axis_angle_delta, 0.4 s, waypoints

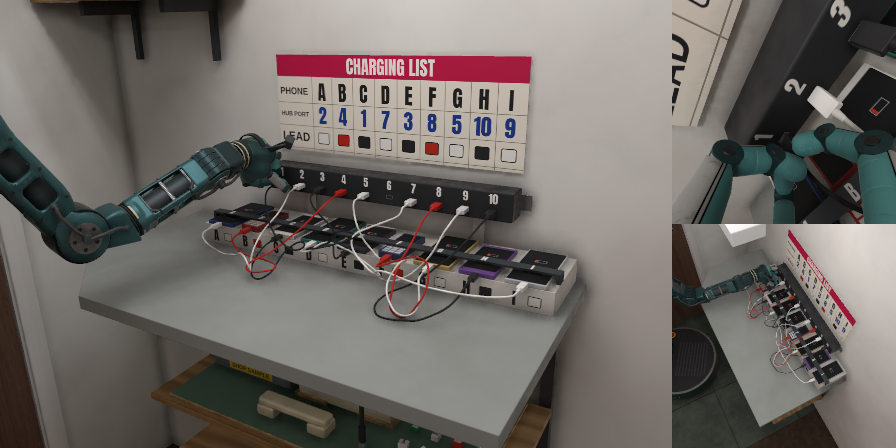R 692 204 140, 69 43 -58, -52 -27 -81, 14, tips 0 11 126, 15 9 138, -15 9 137. Base. Camera 146 -1018 491, 46 82 -33, 87 -50 -3

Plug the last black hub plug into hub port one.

position: 1.2 0.7 0.0; rotation: 0.67 -0.74 -0.01 0.2; gripper: 0.0; thumb: 0.0 0.0 0.1; index: -2.3 -1.3 -2.0; middle: 2.2 -1.2 -1.9
base: 0.0 0.0 0.0
